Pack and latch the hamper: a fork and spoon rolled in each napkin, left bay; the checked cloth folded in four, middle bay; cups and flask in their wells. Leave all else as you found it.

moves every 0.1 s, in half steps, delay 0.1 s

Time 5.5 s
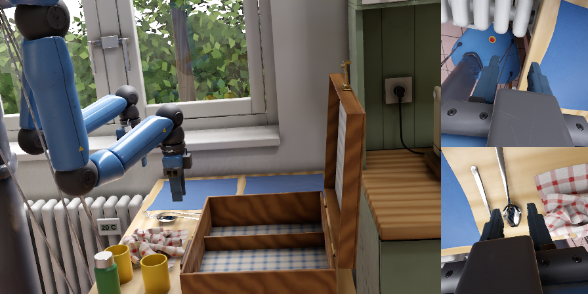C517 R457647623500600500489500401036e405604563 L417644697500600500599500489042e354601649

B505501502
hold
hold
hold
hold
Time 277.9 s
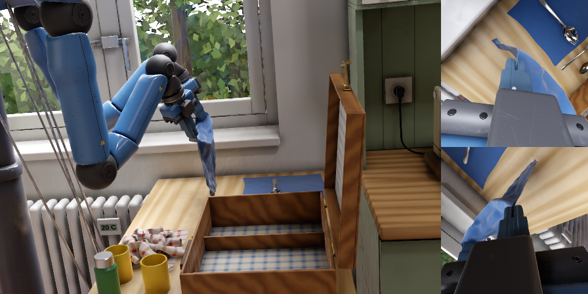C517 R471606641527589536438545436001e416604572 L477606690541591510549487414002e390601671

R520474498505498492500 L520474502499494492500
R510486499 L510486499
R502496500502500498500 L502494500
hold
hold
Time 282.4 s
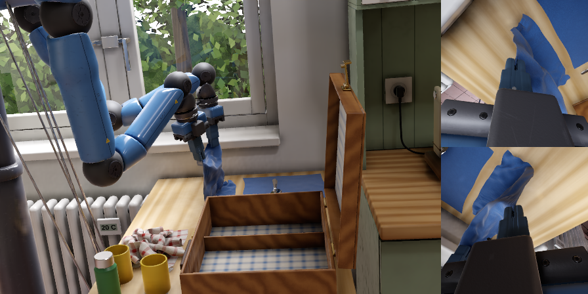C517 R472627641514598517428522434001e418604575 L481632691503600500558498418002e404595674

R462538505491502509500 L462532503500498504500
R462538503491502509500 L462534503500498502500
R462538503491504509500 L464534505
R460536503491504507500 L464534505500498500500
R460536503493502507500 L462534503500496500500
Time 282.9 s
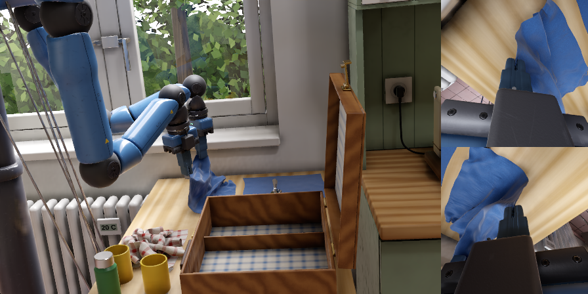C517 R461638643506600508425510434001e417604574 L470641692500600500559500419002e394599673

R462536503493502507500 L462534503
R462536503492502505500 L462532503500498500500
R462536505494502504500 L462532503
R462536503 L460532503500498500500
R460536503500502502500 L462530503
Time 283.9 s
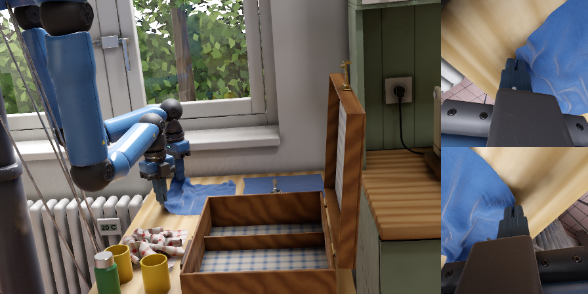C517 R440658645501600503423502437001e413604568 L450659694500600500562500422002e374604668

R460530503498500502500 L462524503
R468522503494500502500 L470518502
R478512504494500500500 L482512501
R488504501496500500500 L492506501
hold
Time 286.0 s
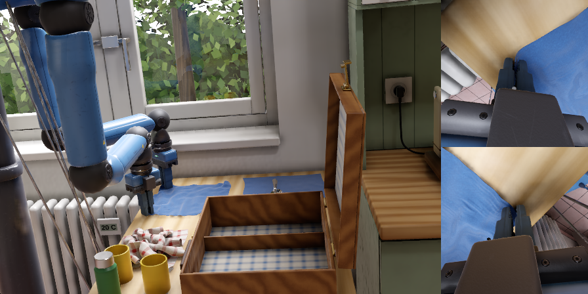C517 R429666644500600500422500437015e413604566 L439666697500600500563500422014e365604666

R496500498 L493498509
R496500496 L495500508
R496500496 L495500508
R496500496 L495500506
L496500504
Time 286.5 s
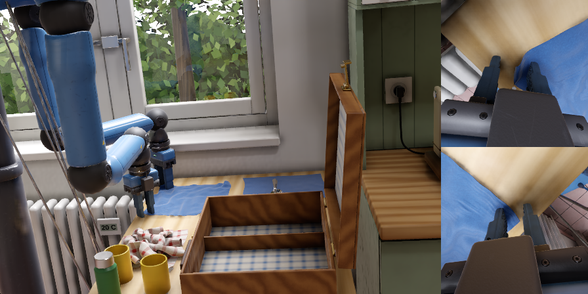C517 R428666643500600500422500437025e413604565 L437666700500600500563500423040e365604665

R498500498
hold
hold
R504478502500496498500 L500482500500504500500
R510458501500492498500 L500462498500508500500
R530450498500484500500 L500456496500518500500
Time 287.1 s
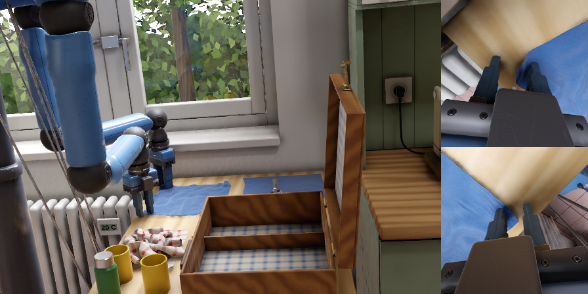C517 R428664643500600500423500436025e413604565 L437665700500600500562500422040e365604665

R552452494500478500500 L498462496500528500500
R574462492500474500500 L498472496500532498500
R590474491498474500500 L498482496500534496500
R597484488498476498500 L498490496500534496500
R597490488500476498500 L498492496500530498500
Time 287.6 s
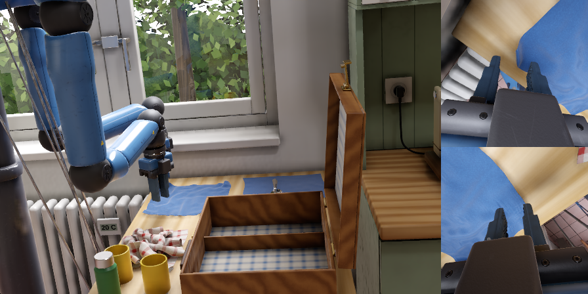C517 R443653642500600500437500422025e413604568 L436656699502600500541499409040e363604665

R597494490500476498500 L498494496502528498500
R599498488500476498500 L498496496502528498500
R599500488500476498500 L496498496500528498500
R599500490498478500500 L498500496500526498500
R599500490498478500500 L498500496502524500500
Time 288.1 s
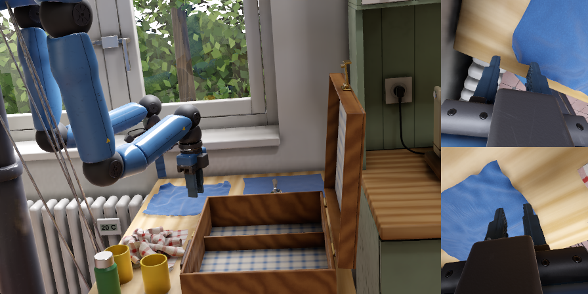C517 R470652638500600501457501410025e420604577 L435654698504600499514499401040e362604664

R599500490500478498500 L498498496502524500500
R599502490500480498500 L498498496500520498500
R597500490500480498500 L498498496500516498500
R597500490500482498500 L498500496502512500500
R597502490500482498500 L498500496502508500500
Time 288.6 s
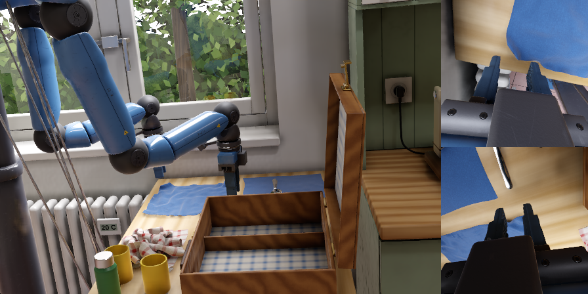C517 R497652635500600500476500403025e435600586 L435654697505600499493499400040e360604663

R597512490500484500500 L498500496500504500500
R591522488500488500500 L500500496
R568522492500492498500
R542516495500494498500
R520508498
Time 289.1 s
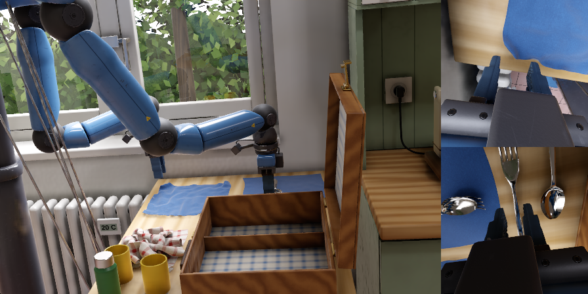C517 R522656632500600500489500401025e453592592 L435654696505600499489500401040e359604663

hold
hold
hold
R498508498500504500500
R498518496500506500500
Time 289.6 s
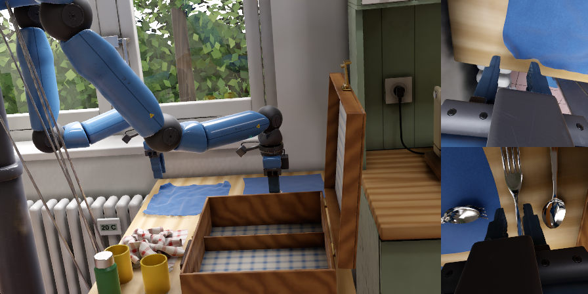C517 R524657632500600500490500401025e455591593 L435654696505600499490500401040e360604663

R496530496500508500500
R496534498500508500500
R498528498500506500500
R500518500
R500508500
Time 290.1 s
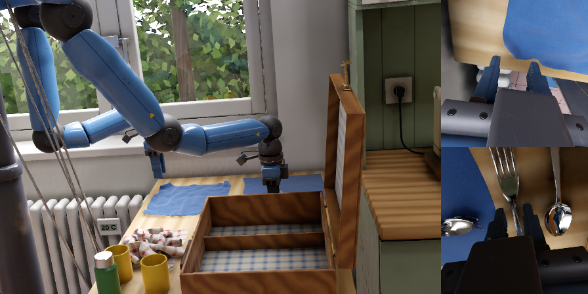C517 R524664631500600500484500401025e455591593 L435654696505600499490500401040e360604663

hold
R500500500
hold
R500498500500500500474
hold
R500500500
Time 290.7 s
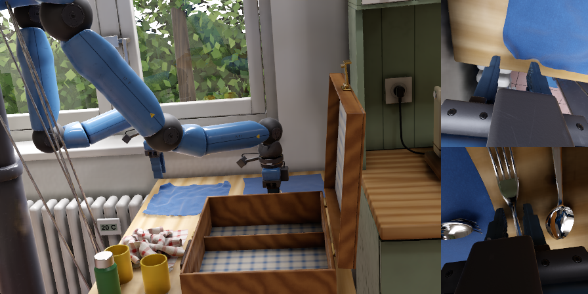C517 R524666631500600500483500401025e455591593 L435654696505600499490500401040e360604663

hold
hold
hold
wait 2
R498478500500502500500 L496498500
R492458503500504500500 L494498500
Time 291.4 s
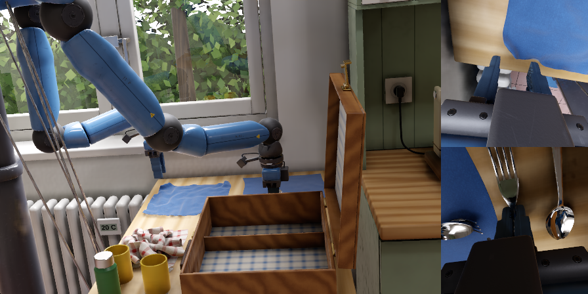C517 R524665631500600500483500401006e455591593 L435654696505600499490500401040e360604663

R477452508500516500500 L492498501
R459458515500526500500 L490500503500500498500
R452470522500532500500 L492500503
R448484524500536502500 L494500502
R446492527500536502500 L496500502
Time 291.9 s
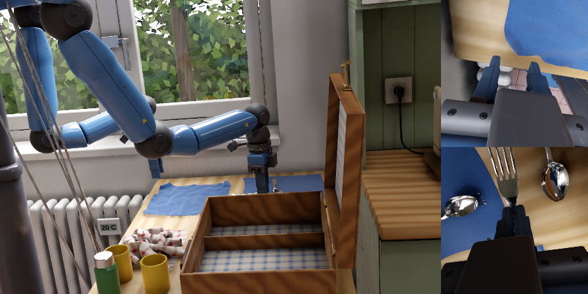C517 R515655635500600500463500407006e449595592 L433654697506600499490500401040e358604662

R446494527500536500500 L498500502500500498500
R446496527500536500500 L498498502
R446496527502536500500 L496498500
R446498529502534500500 L496500500
R446500529500534502500 L496500502500500498500
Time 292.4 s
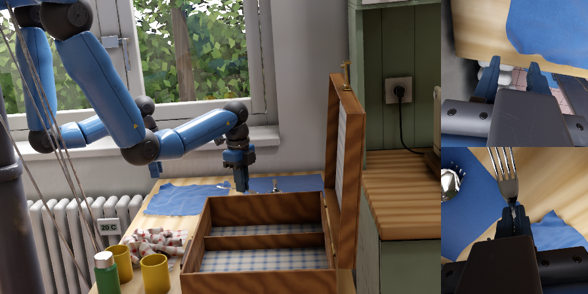C517 R500653643501600500434501425006e440598591 L432654697507600499490500401040e357604661

R448500530500536502500
R448502530500536500500 L498500502500500498500
R448502528500536500500 L498500500500500498500
R448502530500536500500 L496498500500500498500
R446502531500536500500 L496498502500500498500
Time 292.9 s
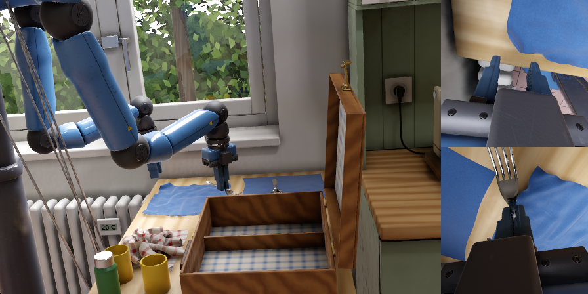C517 R486654651500600500412500452006e433600591 L431654698509600499490500401040e356604661

R444502531500536500500 L498500502500500498500
R442504531500536502500 L498500500500500498500
R439504533502536502500 L496500500
R434506532502536500500
R430510532500534500500 L496498502
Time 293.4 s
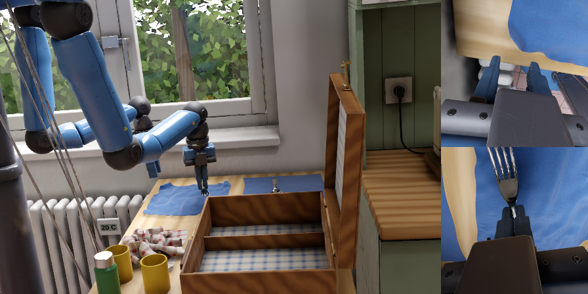C517 R470655660500600500401500484006e428601592 L430654698510599499490500401040e355604660

R426524530500534500500 L496498502
R428538528500532500500 L496500502
R449542516500522502500
R479536508
R494520502
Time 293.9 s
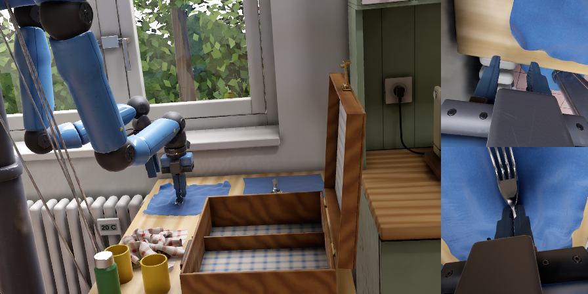C517 R453664667500600500401500510006e423601593 L430654699510599499490500401040e355604660

hold
R500500500500502500500
hold
hold
R500498500500498500518
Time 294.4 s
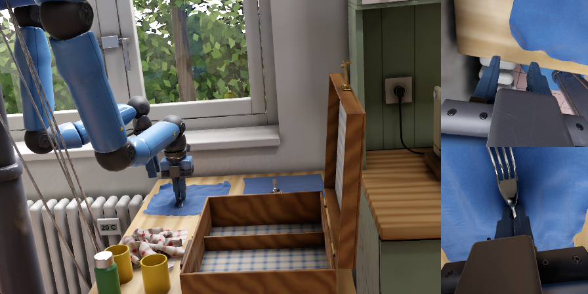C517 R453665667500600500401500511006e423601593 L430654698510599499490500401040e355604660

hold
R500500498500500500500
hold
hold
hold
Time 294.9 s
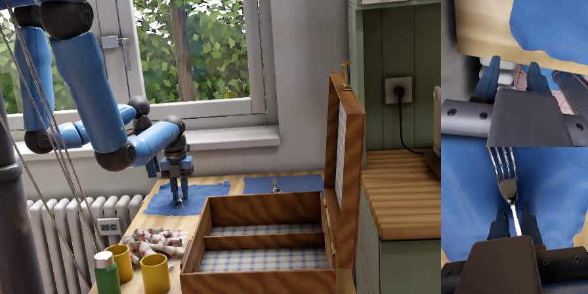C517 R453665667500600500401500511024e423601593 L430654698510599499490500401040e355604660

hold
hold
R502478500500498500500
R508458499500492500500
R525454492500480500500
R543462480500470500500
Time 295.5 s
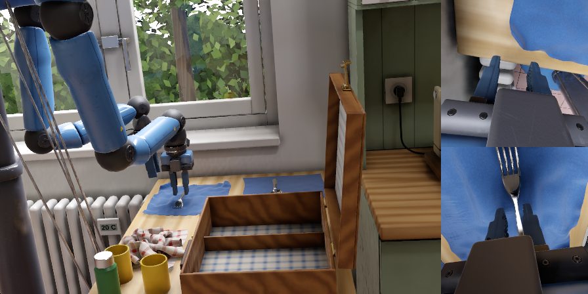C517 R454660666500600500400500506024e423601593 L430654699510599499490500401040e355604660

R556472471500466500500
R561482467500464500500
R563490465500464498500
R563492465500464498500
R559496465498464500500
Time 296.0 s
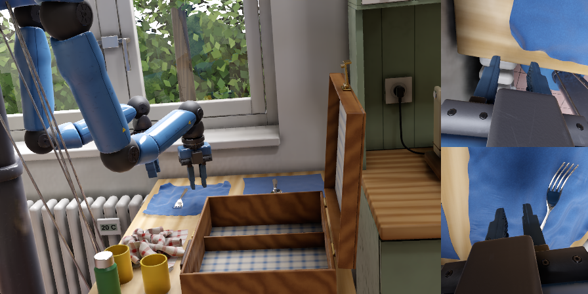C517 R470654658500600500404500473024e427601591 L430654698510599499490500401040e355604660

R557496465498464500500
R555498465498464500500
R555498465496464500500
R555498463494464500500
R555498461494464500500
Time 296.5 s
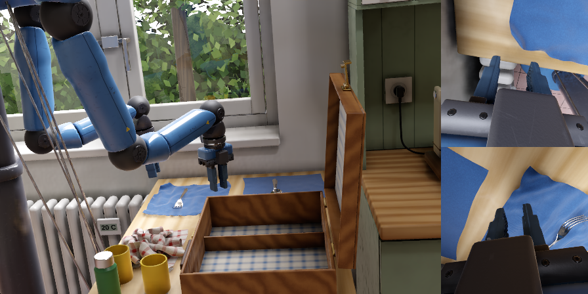C517 R486653648499600498419498442024e432600590 L430654698510599499490500401040e355604660

R555498461494464500500
R555498461494464500500
R557496461494466502500
R559498459494466502500
R563498457494464502500
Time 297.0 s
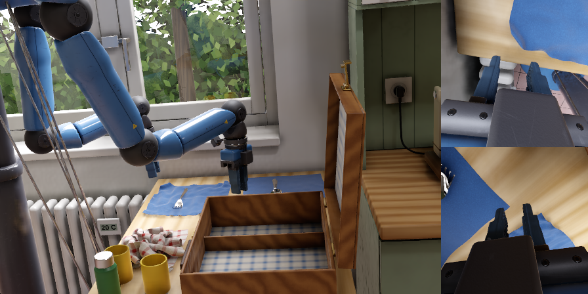C517 R501653637499600493442493419024e439598591 L430654698510599499490500401040e355604660

R565500456492464503500
R569502456492464505500
R572506454494466504500
R578514451494466504500
R578520451494468504500
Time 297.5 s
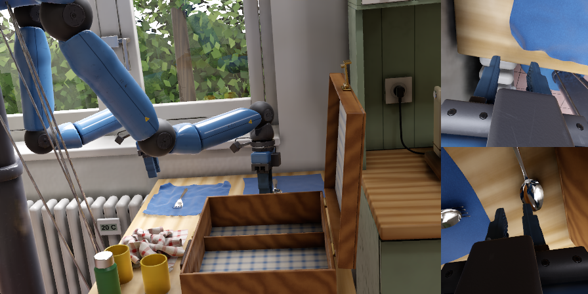C517 R520654625498599487473487405024e451593592 L430654699510599499490500401040e355604660

R561518463494476502500
R538512477496484502500
R517504489498492500500
R506500498
hold
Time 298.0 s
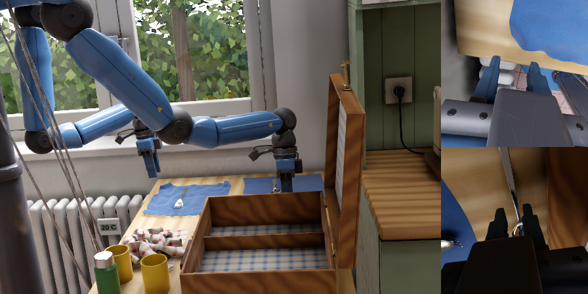C517 R532657617498598483489483402024e462587593 L430654698510599499490500401040e355604660

hold
hold
R500504498
R500508496
R500510496
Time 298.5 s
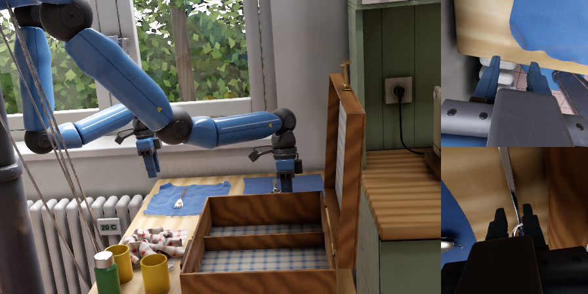C517 R532658617498598483489483402024e462587593 L430654698510599499490500401040e355604660

R500510498
R500510498
R500510498
R500510496
R502510496
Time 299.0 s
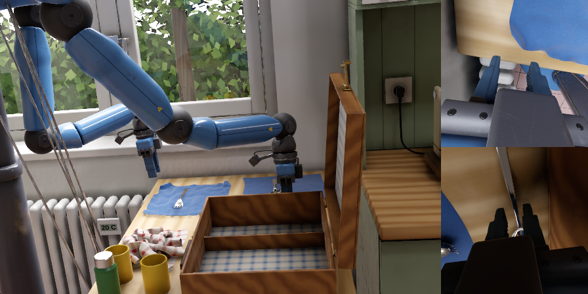C517 R532661617498598483489483402024e462587593 L430654699510599499490500401040e355604660

R500512496
R500510498
R500510498
R502510498500498500500
R500508498
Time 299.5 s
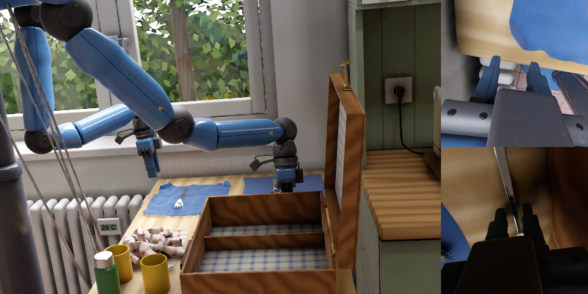C517 R532664616498598483489483402024e463586593 L430654698510599499490500401040e355604660

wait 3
R500498500500500500476
hold
hold
R500500500
hold
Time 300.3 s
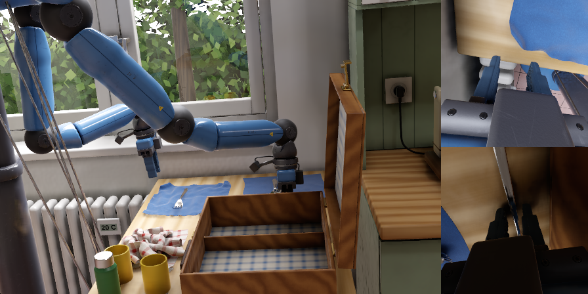C517 R532665616498598483490483402016e463586593 L430654698510599499490500401040e355604660

hold
hold
hold
R498480504
R497460512500496502500
R484452529500484502500
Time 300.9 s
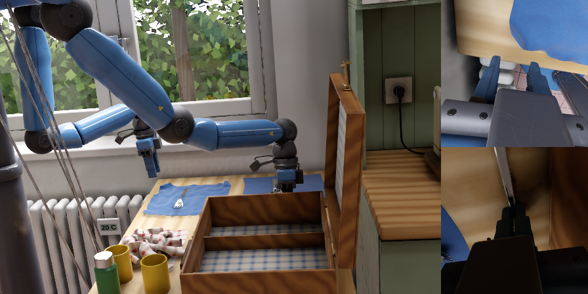C517 R532663616499598483490483402007e463586593 L430654698510599499490500401040e355604660

R468456547500474502500
R454468552500470502500
R448480550500468500500
R444488547500466500500
R442492545500466500500
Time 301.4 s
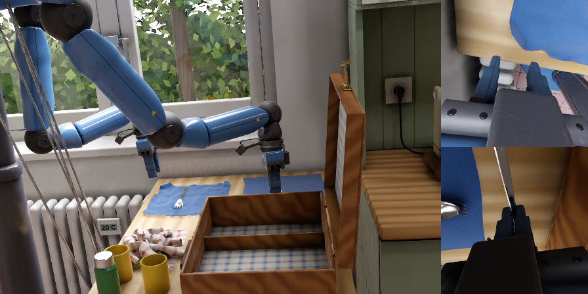C517 R523653627502599483513483402007e455591595 L430654699510599499490500401040e355604660

R442494545500466500500
R441496543500466500500
R443498541500466500500
R443500541500466500500
R443500541500466500500
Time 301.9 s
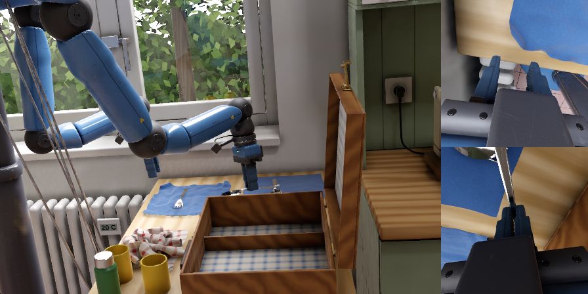C517 R507652640508598484544482412007e443596596 L430654698510599499490500401040e355604660

R443500539500466500500
R443500537500466500500
R443500537500466500500
R443500535500466502500
R441500535502466502500
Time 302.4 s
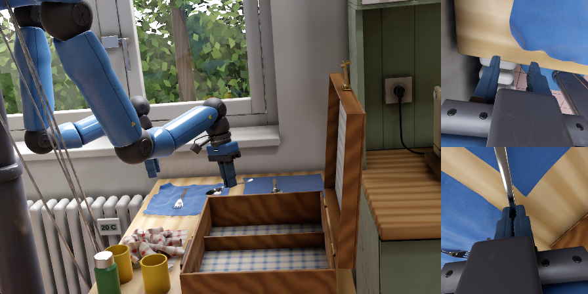C517 R492652650513598487570482431007e434598595 L430654698510599499490500401040e355604660

R441500535502468500500
R439500533500468500500
R437500533500466500500
R435502534500466500500
R434504532500466502500
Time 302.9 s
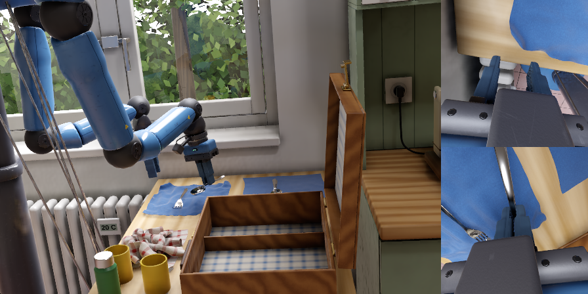C517 R475652660516598493588482457007e427600594 L430654698510599499490500401040e355604660

R434506530500466502500
R432516528500466502500
R434528526500470500500
R451534518500482500500
R475530512
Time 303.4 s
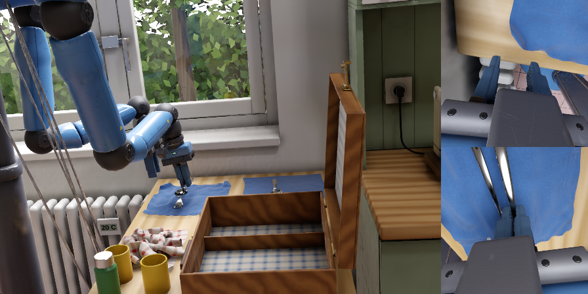C517 R457656668517598498597482486007e422601594 L430654698510599499490500401040e355604660

R491516507
R498504502
hold
hold
R500500498500498500500
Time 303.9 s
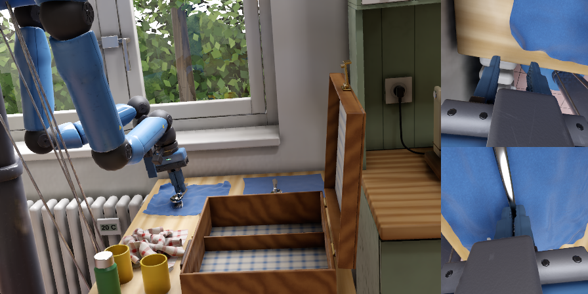C517 R453660670517598498598483489007e421601594 L430654699510599499490500401040e355604660

hold
R500504498500498500500
R502510498498496500500
R502512498498494500500
hold
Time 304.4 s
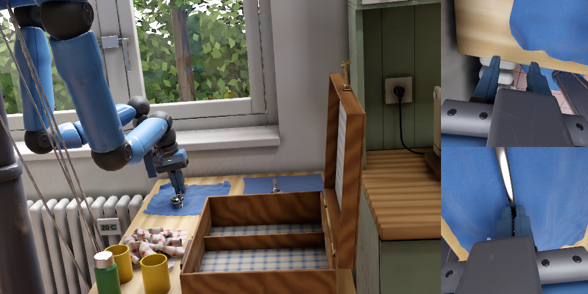C517 R453662670517599498598483491007e421601594 L430654698510599499490500401040e355604660

R500500498
hold
hold
R500500500
R500502500
